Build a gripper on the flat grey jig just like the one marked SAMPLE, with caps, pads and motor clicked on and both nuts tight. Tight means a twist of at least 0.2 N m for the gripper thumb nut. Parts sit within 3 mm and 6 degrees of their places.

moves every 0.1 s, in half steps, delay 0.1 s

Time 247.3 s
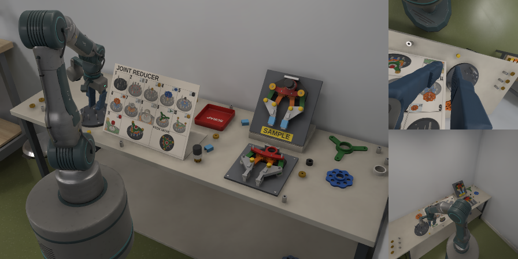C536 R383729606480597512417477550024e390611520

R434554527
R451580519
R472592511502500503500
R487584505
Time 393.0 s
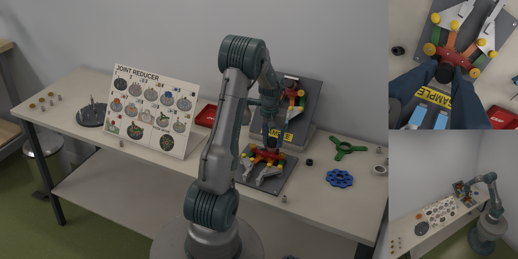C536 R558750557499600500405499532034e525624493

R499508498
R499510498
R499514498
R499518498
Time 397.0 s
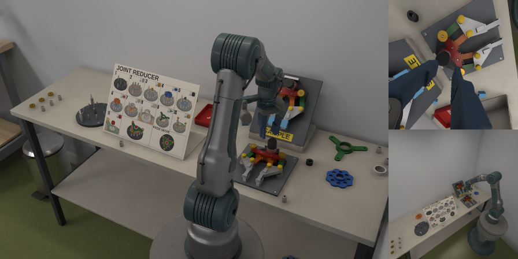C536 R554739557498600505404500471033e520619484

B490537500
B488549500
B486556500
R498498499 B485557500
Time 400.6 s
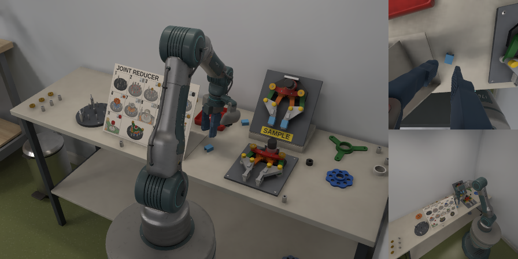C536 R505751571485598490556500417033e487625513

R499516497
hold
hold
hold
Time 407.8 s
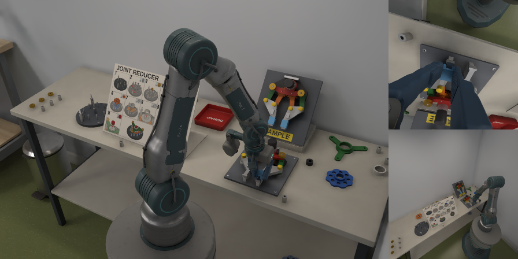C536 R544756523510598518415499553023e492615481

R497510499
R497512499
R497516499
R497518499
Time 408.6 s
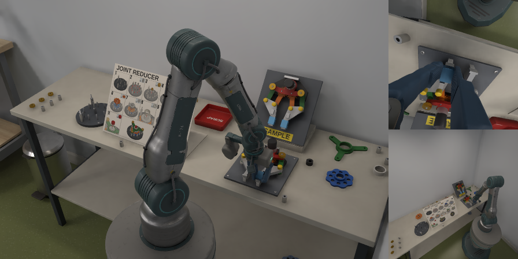C536 R543759522512597519415500553023e494616483

hold
hold
hold
hold
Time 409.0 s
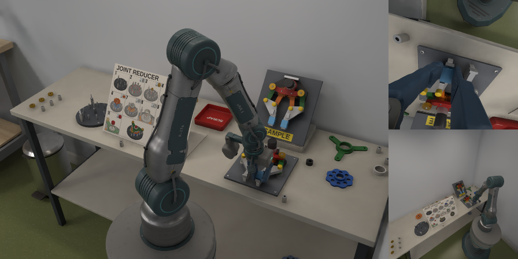C536 R543759522511598519415499553023e494616482

hold
R496494500482498513500
R494490499465496524500
R501488497458496523500
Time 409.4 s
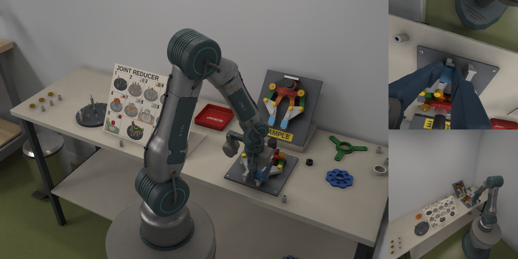C536 R543758523505599512415498552023e494616483

R501492497473498514500
R498494497
hold
hold
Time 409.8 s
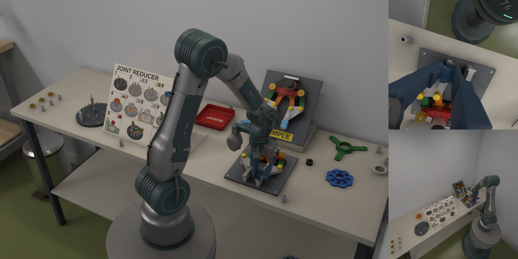C536 R543757522497600496414499551023e498618489

hold
hold
R500502500
R500504500
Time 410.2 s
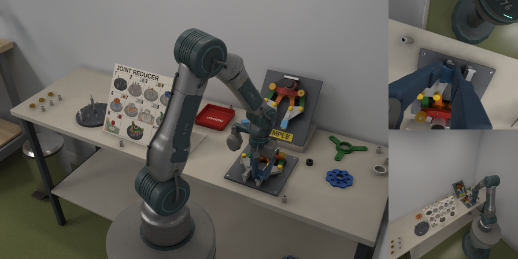C536 R543757522497600497414499551023e498618488

R498506501
R497510499
R497512499500500500500
R497516499
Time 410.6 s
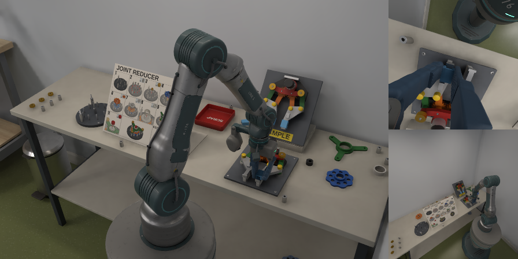C536 R543757522498600497414500551023e498618489

R497520499
R497524499
R499524498
R500522500
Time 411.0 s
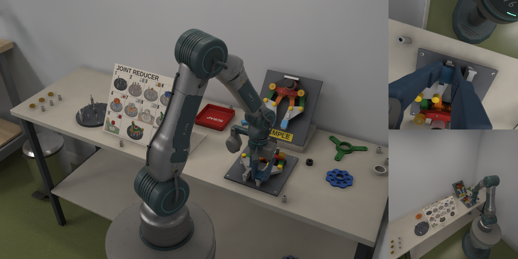C536 R543759522498600497414500551024e499619489

R500518500
R500520500
R500524500
R500528500
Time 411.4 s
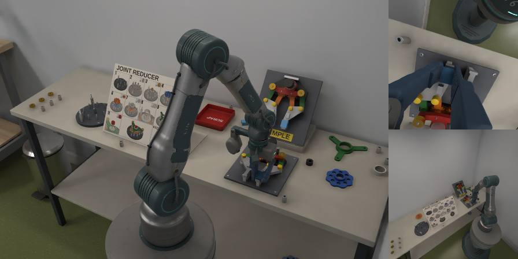C536 R543760522498600496414500552023e500619490

R500498500500500500500
R500496500501500502500
hold
hold
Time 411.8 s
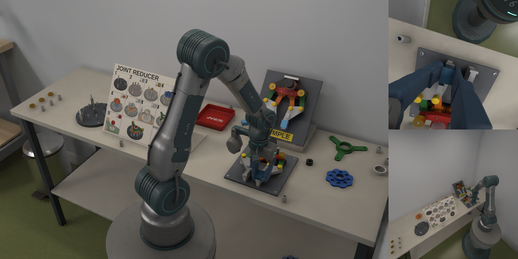C536 R543760523497600496414500552023e500619490

hold
hold
R497498499500500500510
R497498499500500500505
hold
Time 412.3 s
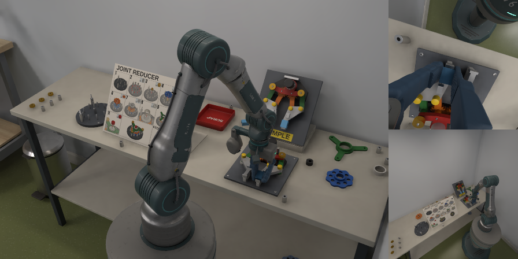C536 R543760522497600497414499552023e500619490

R499496498
hold
hold
hold
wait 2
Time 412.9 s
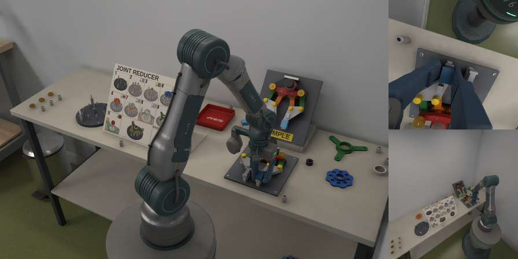C536 R543760522497600497414499552028e500619490

R497486499
R496472500
R499458498
R505456497502500499500
R516470493503500498500
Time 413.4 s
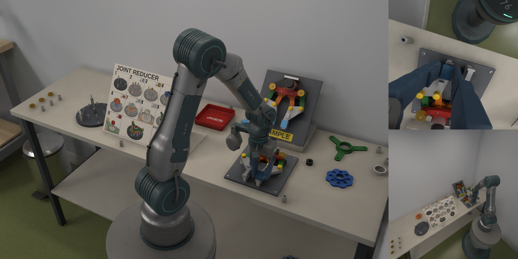C536 R543755522497600497414500552028e497618488

R523488488505500497500
R522506489504500495500
R513514495
hold
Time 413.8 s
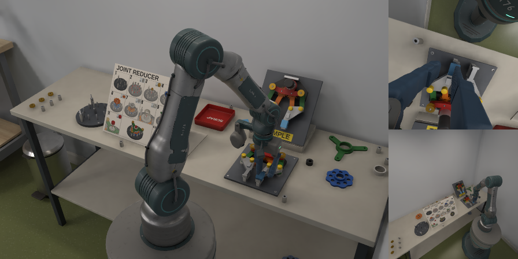C536 R547752521499600500414500552028e496617485

R499504498
hold
R499504498500500500500
hold
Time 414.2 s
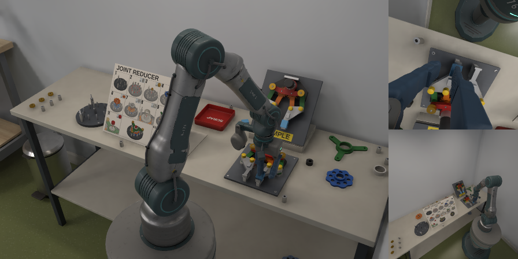C536 R548753521500600500414500551028e497617485

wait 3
R499506498
R499512498
R499516498
R497520499
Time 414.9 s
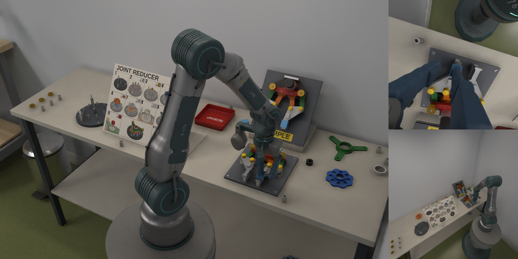C536 R548754521500600500414500551028e497617485

R497524499
R499528498
R499532498
R500500500498500501500
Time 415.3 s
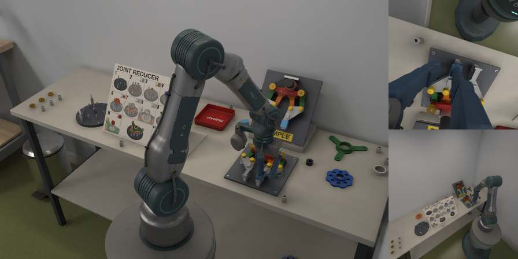C536 R548754521501600501414500551028e497617485

hold
hold
hold
hold
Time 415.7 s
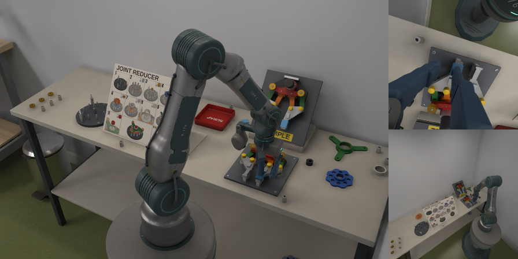C536 R548753521500600501414500551028e497617485

hold
R494502497498500501500
R494508497
R494512497497500502500
R492516495
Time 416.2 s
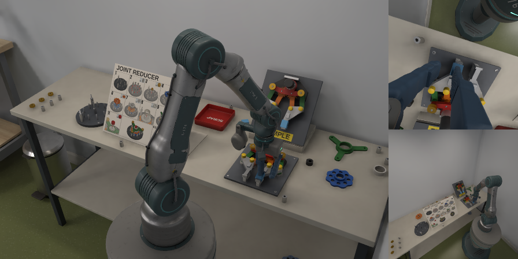C536 R548754521500600501414500551028e497617485

R491520496
R491524496
R491530496
R492534495
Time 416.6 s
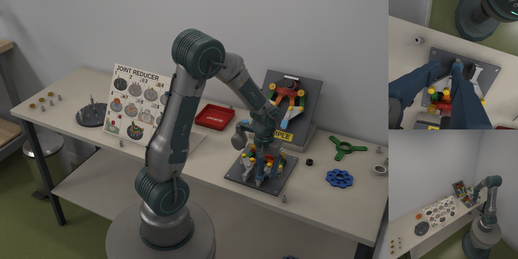C536 R548754521501600501414500551028e497617486

R492538495
R500500500500500500500
hold
hold
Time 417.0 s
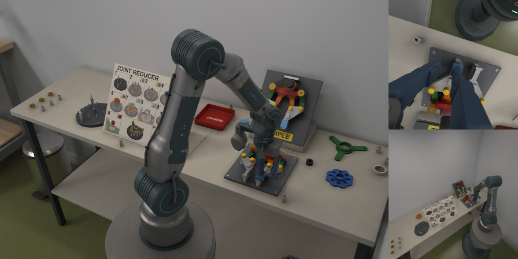C536 R548754521501600502414500551028e497617485

hold
hold
hold
R496484498
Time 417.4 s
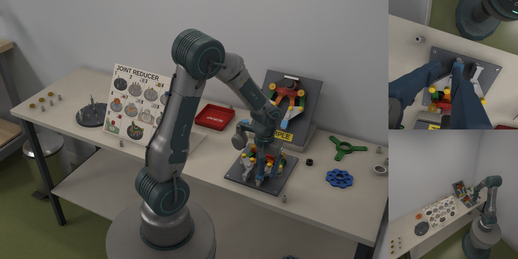C536 R549753521501600502414500551028e497617485

R498468497500500500505
R511456491505500497500
R525456483509500495500
R542470473514500492500
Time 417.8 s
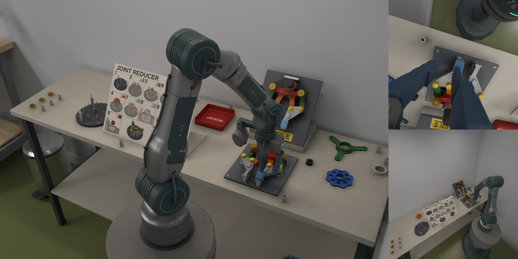C536 R550748520502600504414500551033e493615482

R552486469519500489500
R545496471517500490500
R533496478511500491500
R516496488
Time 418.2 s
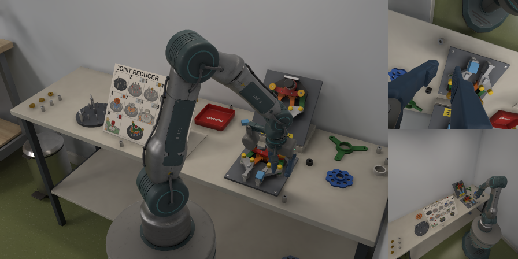C536 R560745514509598516414499551033e493614476

hold
R497498499502502499500
hold
R497498499500500500500
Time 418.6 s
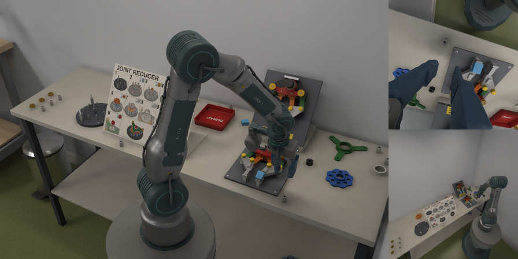C536 R561745514510598517415500552033e493614476

hold
hold
B500501500
B498509500
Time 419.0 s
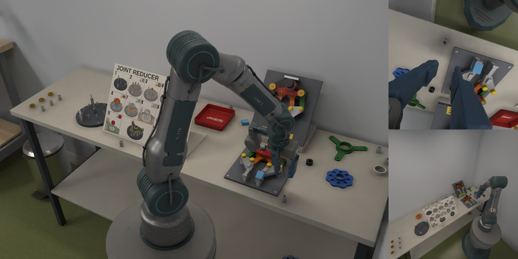C536 R561745514510598517414500552033e493614476

B496523500
B493538500
B491550500
B489556500
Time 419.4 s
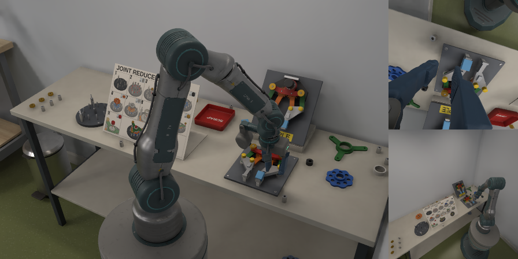C536 R552745519509598517414500552033e486614480

B489555500
B491547500
B493535500
B496519500
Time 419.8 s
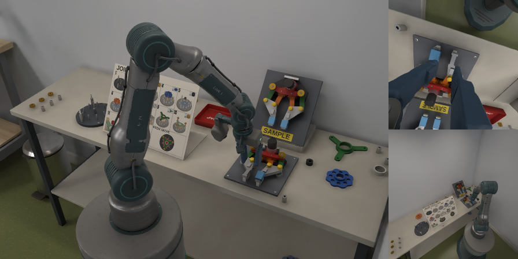C536 R533745530510598516414500552033e467614492

hold
hold
hold
hold
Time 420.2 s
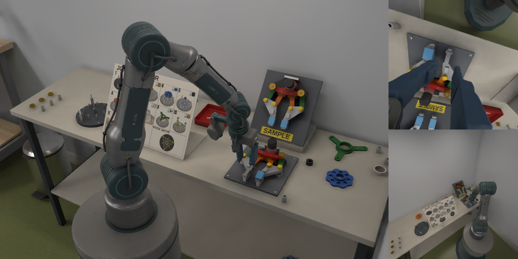C536 R531745532510598516414500552033e463615494

R508496493505500497500
R523498484509500495500
R539498472514500492500
R549500469517500490500
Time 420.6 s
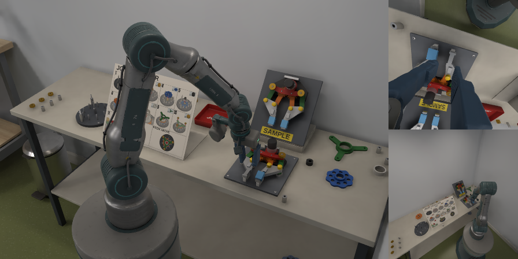C536 R534745530512597521414499552033e463615493

R545510471517500490500
R535520477514502492500
R520524486508502493500
R506522494
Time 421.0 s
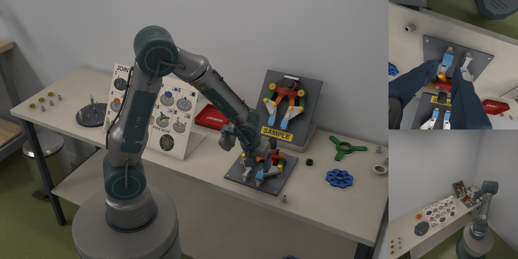C536 R543748524517593531415498552033e469616490

R497512499
R497504499
hold
hold
R498504501
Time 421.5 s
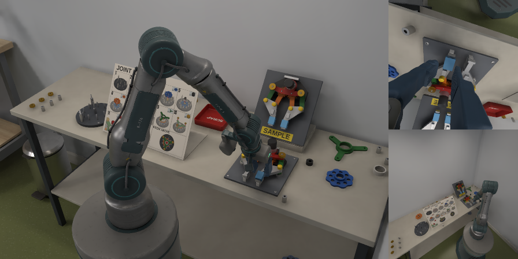C536 R544751524519593531415499552033e472617490

R498510504502500499500
R498516504
R498518501
R497522499
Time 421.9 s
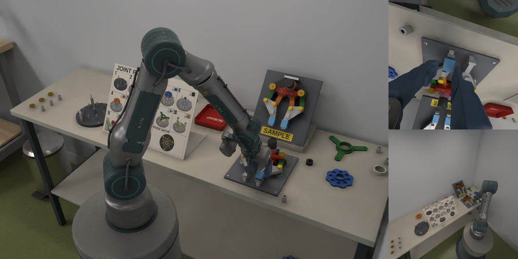C536 R544753524519593532415499552033e474618491

R497524499
R499518498
R499512498
R499504498500500500500
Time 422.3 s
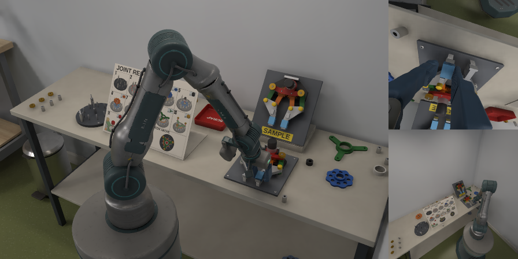C536 R544758524519593532415499552033e478620492

hold
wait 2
R497498499500500500467
hold
hold
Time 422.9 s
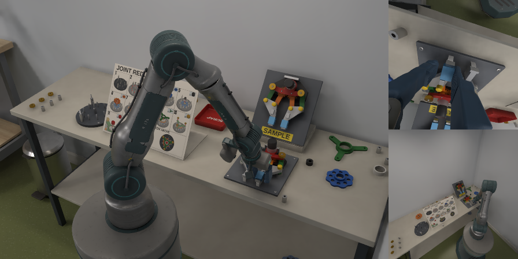C536 R544759524519593532415499552033e479620492

hold
hold
hold
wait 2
R497496499497500502500
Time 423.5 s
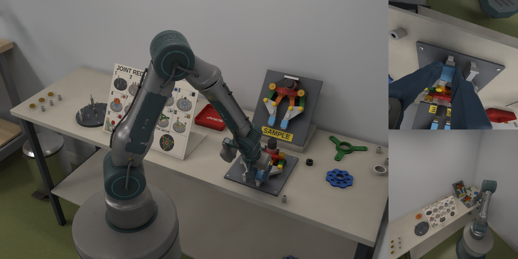C536 R544759524519593532415499552023e479620492

R496492498490498506500
R496492498483498510500
R496492498478500513500
R496494498476500514500
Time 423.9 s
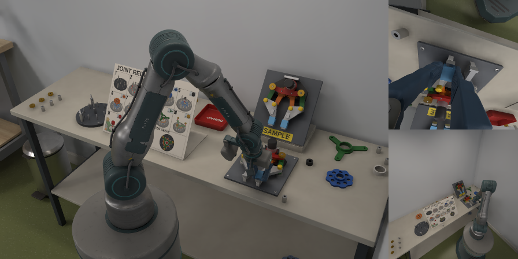C536 R544758524514595526414499551023e479620493

R496494498477500512500
R496496498484500508500
hold
R497498499498500501500
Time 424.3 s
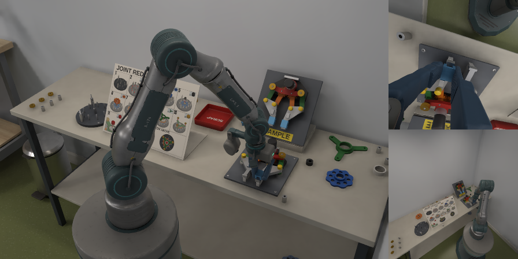C536 R543757523506599512414499552023e480621497

hold
hold
R497496499500502500500
R496498498
hold
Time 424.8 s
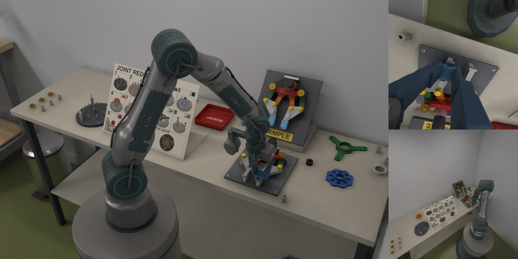C536 R543757523506599511415499552023e480621497

R496500498497500502500
R497502499493500504500
R498502501490500506500
R498502501488500507500
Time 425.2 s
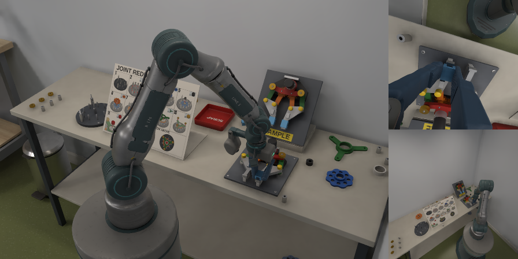C536 R543758523504600508415499552023e481622497

R497500499488500507500
R497500499491500505500
hold
R497498499
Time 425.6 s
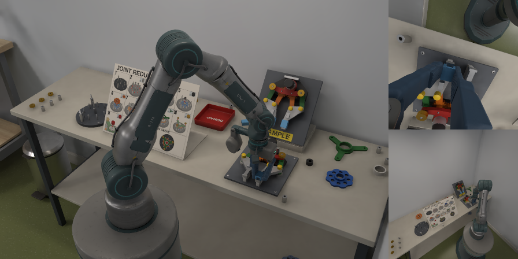C536 R543758523499600501415499552023e484624500

hold
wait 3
R497500499
R498504501
R498508501
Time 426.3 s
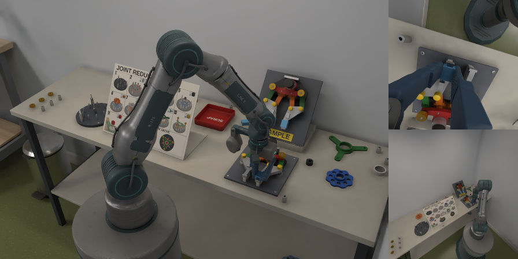C536 R543759523499600501415499552023e484624500

R498508501
R497506499
R497508499
R497510499
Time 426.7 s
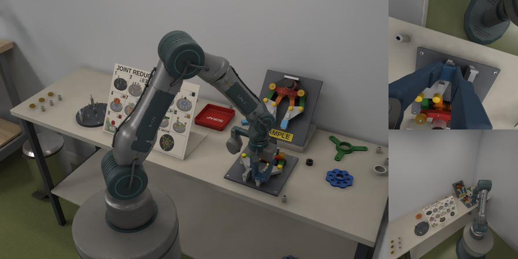C536 R544760523499600501415499552023e485624501

R496514500
R497516499
R497520499
R498498501500500500500
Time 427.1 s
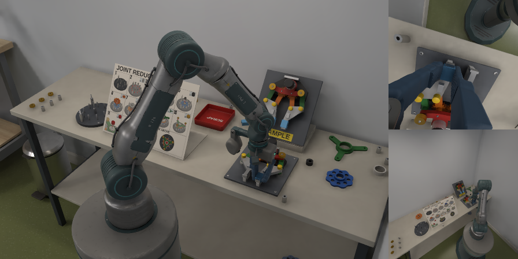C536 R543760523500600500415500552023e485625501

hold
R497498499
hold
hold
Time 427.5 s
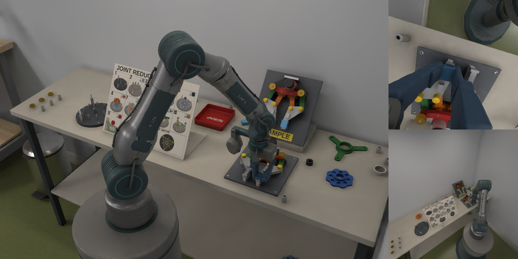C536 R544760523499600500415500552023e485625501

hold
R496496500
R496494500
R496494500502500499500
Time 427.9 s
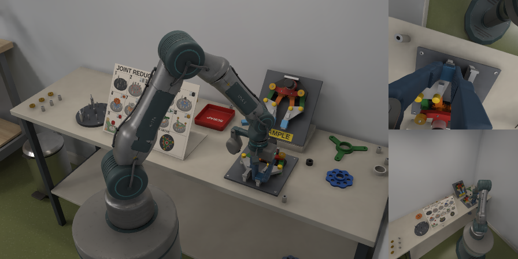C536 R544760523500600500415500552023e485624501

hold
hold
R497498499
R497500499500498500510
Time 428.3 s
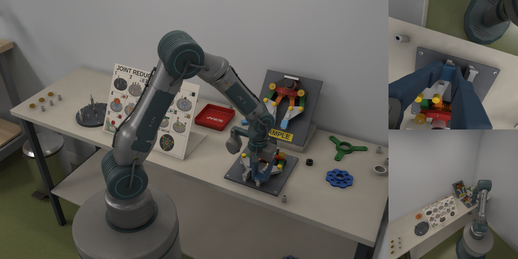C536 R543760523500600500415499552023e484624501

R497500499500498500506
hold
hold
hold
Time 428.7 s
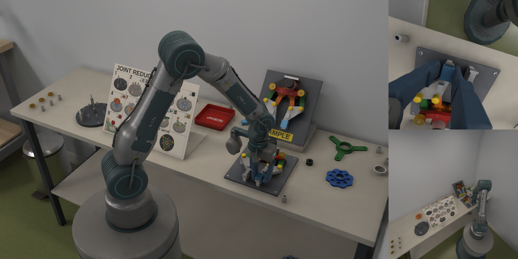C536 R543761523499600500414499552029e485624501

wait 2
R497480499
R496458500
R494434501
R494424501500500500504
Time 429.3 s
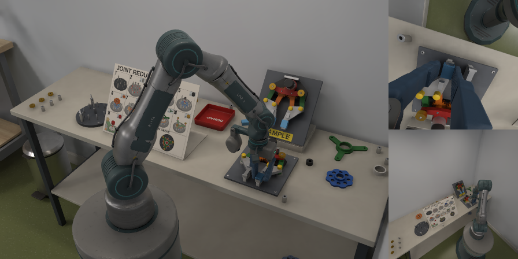C536 R543757523499600500414499552029e482623500

R489428504
R483444510500502500500
R478468522500504500500
R481488537502508499500
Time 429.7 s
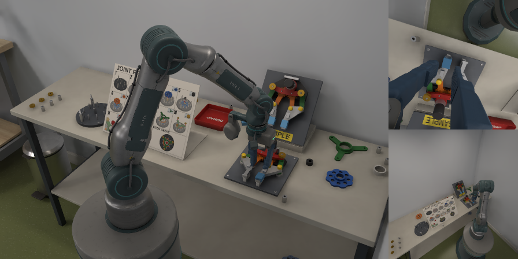C536 R541743524500600501415499552033e473618497

R484498559502514499500
R486498582503522498500
R488496607505528497500
R490498624508534497500
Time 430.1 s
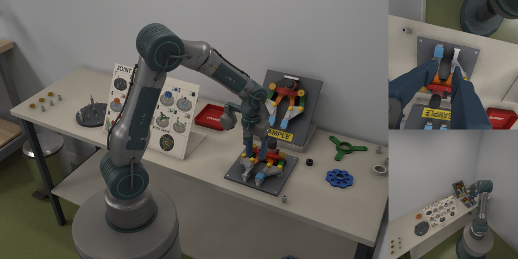C536 R538742536501600501420500560033e471618501

R493496636509536495500
R493496638507538493500
R496496637507538493500
R496496638508540493500
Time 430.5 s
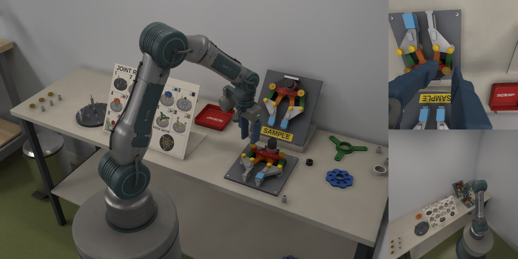C536 R537742566506600504440500580033e474623515

R500496639507540493500
R502496638507540492500
R506498635505540494500
R511498630505538493500
